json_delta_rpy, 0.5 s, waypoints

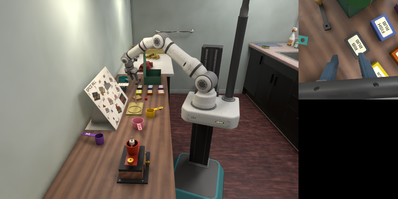R -215 -625 102, -40 9 -91, 20 98 1, 40. Base. Camera 1231 90 704, -83 -33 -45, -36 93 -2

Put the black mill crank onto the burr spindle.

{"arm": {"position": {"x": -101.6, "y": -47.4, "z": -38.6}, "rotation": {"roll": -0.8, "pitch": 0.1, "yaw": 10.5}}}
